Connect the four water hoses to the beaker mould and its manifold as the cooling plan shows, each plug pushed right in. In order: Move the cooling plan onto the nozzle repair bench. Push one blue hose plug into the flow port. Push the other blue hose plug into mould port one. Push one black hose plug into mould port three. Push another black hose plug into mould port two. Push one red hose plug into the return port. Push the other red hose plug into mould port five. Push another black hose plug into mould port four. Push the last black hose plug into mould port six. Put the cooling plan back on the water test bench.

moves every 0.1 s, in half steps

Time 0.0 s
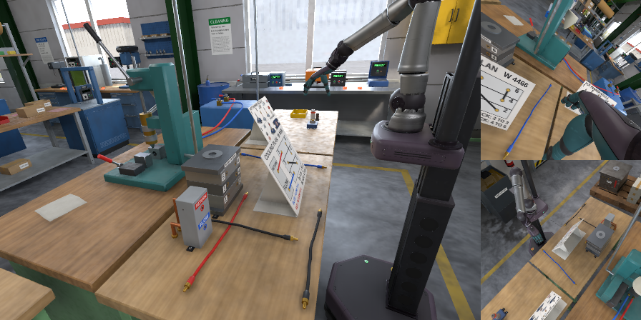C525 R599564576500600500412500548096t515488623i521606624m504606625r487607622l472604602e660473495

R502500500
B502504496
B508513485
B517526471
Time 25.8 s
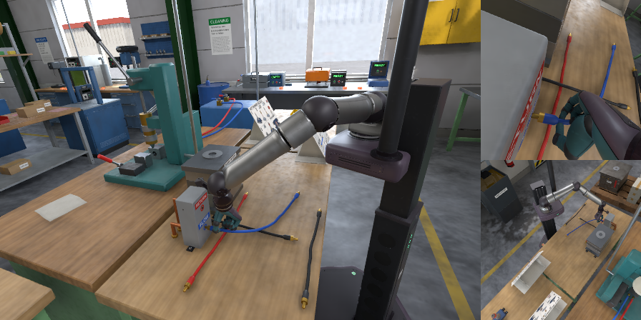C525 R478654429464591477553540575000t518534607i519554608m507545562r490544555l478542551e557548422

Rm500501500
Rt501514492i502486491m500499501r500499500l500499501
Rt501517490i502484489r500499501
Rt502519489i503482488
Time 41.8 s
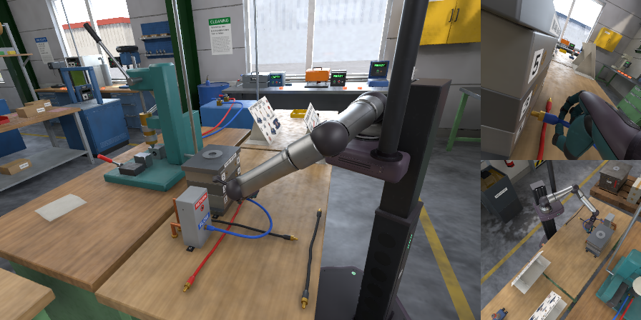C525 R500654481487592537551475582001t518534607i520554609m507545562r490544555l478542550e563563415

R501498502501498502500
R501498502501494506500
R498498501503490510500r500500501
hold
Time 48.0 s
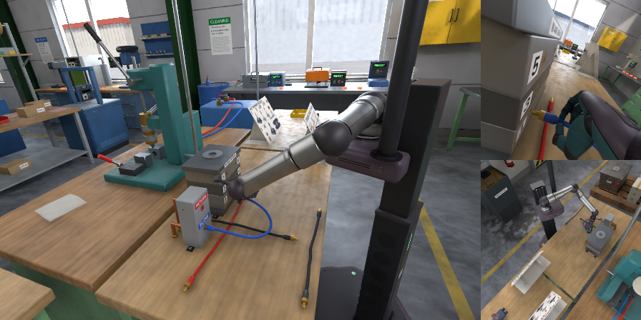C525 R499653481484592536548476584000t518534607i519554608m507545563r490543556l478542551e565562414

R497494499t501512494i503488494
R495496503i502488493r500500499
R493498504
R491498505m500500501r500499500
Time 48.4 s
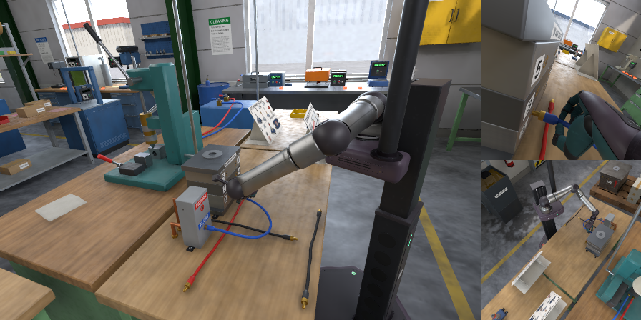C525 R498652481484592536548475584001t518534607i519554609m507545562r490544555l477542550e564562414

R493500504l501500501
Rt501515492i502486491
Rt502517490i503484489
Rt502519489i503482488
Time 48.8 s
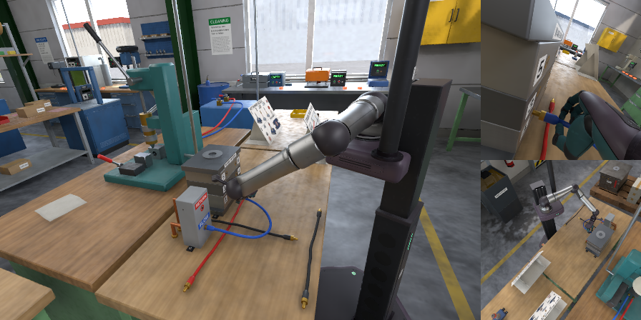C525 R498652481484592536548475584001t518534607i519554608m507545563r490543555l478542551e564563414

R496498505500500500500t502521487i504480486
Rt503523485i505479484
R497498504t503524484i505478483
R503498501
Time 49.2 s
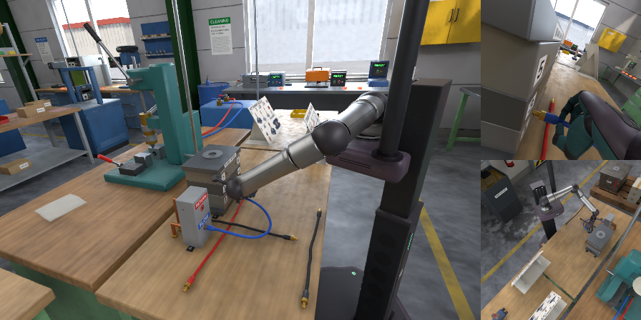C525 R498652481484592537549475584000t518534607i519554608m507545563r490543555l478542551e564563414

R509498500i505478484
R513504502502496504500
R514508506504492507500
R514508504505490509500t502521488i504481487
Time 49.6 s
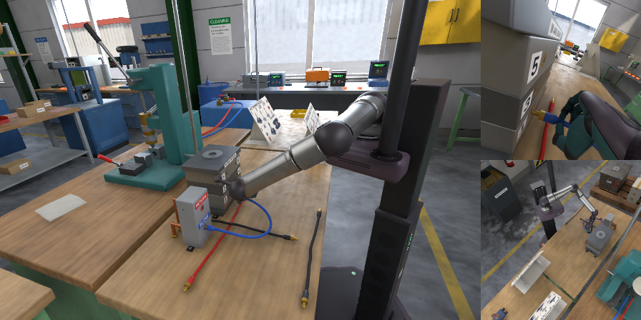C525 R499653482481591537547475585000t518534607i519554608m507545563r490543555l478542551e565563413

Rt501516491i503484490m500500499r500501499l500500499
Rt501512493i502488493
hold
Rl501500500
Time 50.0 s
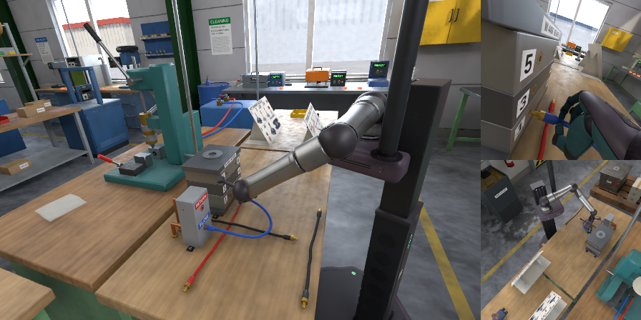C525 R499654482478590538545475586001t518534607i520554609m507545562r490544555l478542550e568564411

Rm500500501r500500501l501500501
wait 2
R502500504
R501500506
hold
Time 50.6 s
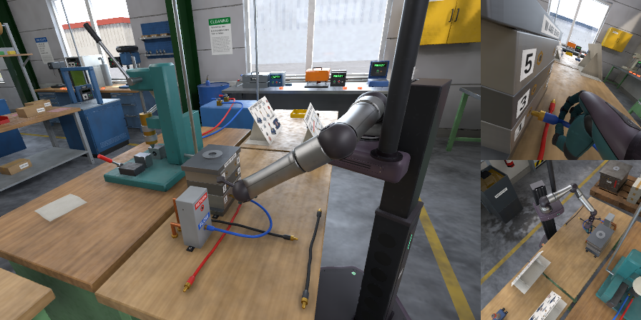C525 R499654482478590538545475586001t518534607i520554608m507545563r490544556l478542551e567564411

R498500505
R497500504
R493500504
R493498504
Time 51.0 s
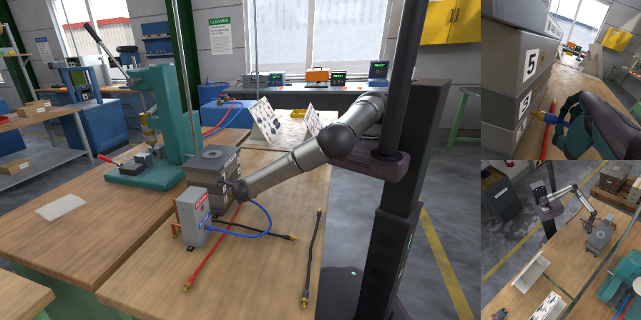C525 R498654483478590538545475586001t518534607i520554608m507545563r490544556l478542551e567564412

R493498504
R496498505
hold
R501498502498500501500
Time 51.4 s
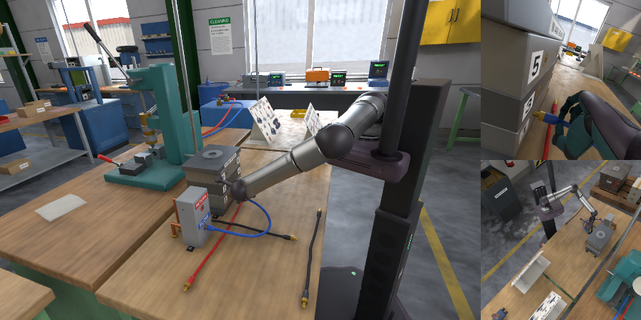C525 R498654483479590538546475585001t518534607i520554608m507545563r490544556l478542551e566565413

Rt500514493i501487492
Rt501516491i502485490
Rt501515492i502486491
R496498502t501512493i502488493
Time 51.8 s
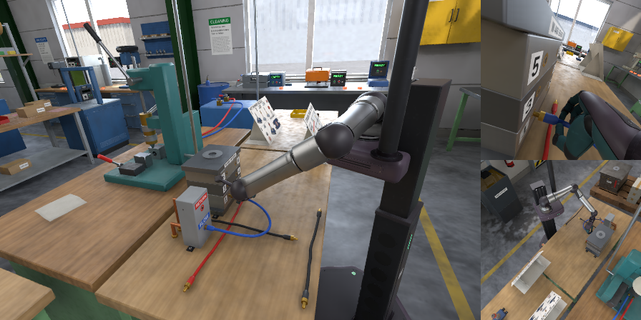C525 R498654483478590537546476586001t518534607i519554608m507545563r490544556l478542551e566564413

R489498506
R481498508
R475498509t501515492i503486491
R471498509t502517491i504484490
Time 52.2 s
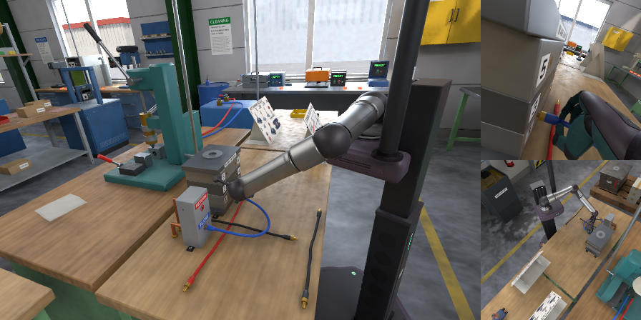C525 R495654484479590537546476586001t518534607i519554608m507545563r490544556l478542551e564565414

R472498511t502519489i504482488
R472498511t502521487i504480486
R470498512t503523485i505479484
R476498511500500500500t503524484i505478483
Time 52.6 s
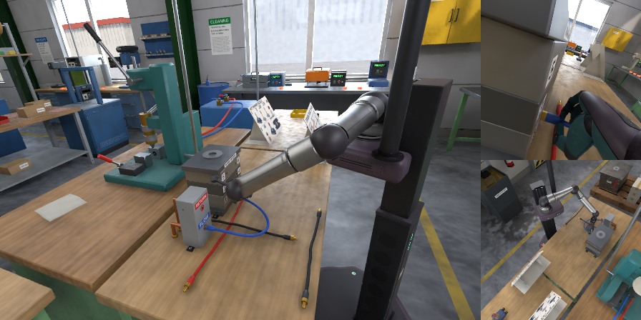C525 R494654484479590537546475585000t518535606i519555608m507545563r490544556l478542551e563566415

Ri505478484
Rt503523485
hold
R486496508
R499496503
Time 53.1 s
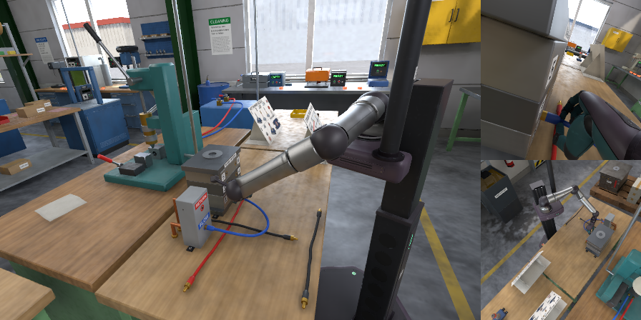C525 R494654484479590538546475585000t518535606i519555608m507545563r490544556l478542551e563566416

R510498502
R513498500
R512498501
R507498501
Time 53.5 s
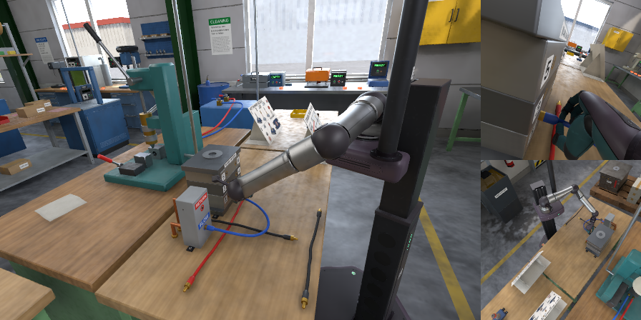C525 R495654484478590537546476586000t518534606i519554608m507545563r490544556l478542551e564565414

R504498503t502520488i504481487
Rt501516492i503485491m500500499r500500499l500500499
Rt502518490i504483489
Rt501517490i503484489
Rt502518490i504483489
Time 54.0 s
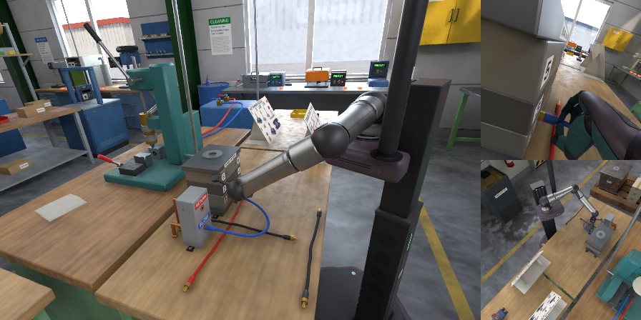C525 R495654484478590537546476586001t518534607i519554608m507545562r490544555l478542550e564565414

Rt502520488i504481487m500500501r500500501l500500501
R504500500t502521487
Rt501514492i503489492m500499503r500498502l501499502
Rt500501499i500504498m500498507r500499503l502497504
Rt499491499i498515499r500498508l501498505
